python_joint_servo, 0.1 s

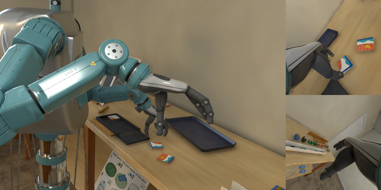R joints -21 61 39 134 36 -71 35, 411 -479 333, 36 -22 -91, 89 -21 40, 96, tips 15 -12 123, 21 106 124, 4 106 125. L joints 17 0 -39 97 -17 -83 45, 446 41 58, -1 0 -100, -99 -12 1, 45, tips 15 -5 124, 15 -88 126, 6 -44 74. Torso joints 439. Base. Camera 245 -1034 572, 11 95 -29, 99 -10 7
right.servo_j([-0.366, 1.067, 0.674, 2.339, 0.625, -1.235, 0.616])
right.gripper.move(0.096)
right.move_thumb(0.015, -0.012, 0.123)
right.move_index(0.021, 0.106, 0.124)
right.move_middle(0.004, 0.106, 0.125)
left.servo_j([0.301, -0.005, -0.683, 1.692, -0.296, -1.444, 0.792])
left.gripper.move(0.045)
left.move_thumb(0.015, -0.005, 0.124)
left.move_index(0.015, -0.088, 0.126)
left.move_middle(0.006, -0.044, 0.074)
torso.move(0.439)
base.move(0.000, 0.000, 0.000)

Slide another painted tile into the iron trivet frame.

right.servo_j([-0.365, 1.068, 0.674, 2.339, 0.625, -1.235, 0.616])
left.servo_j([0.306, -0.001, -0.695, 1.677, -0.292, -1.433, 0.807])
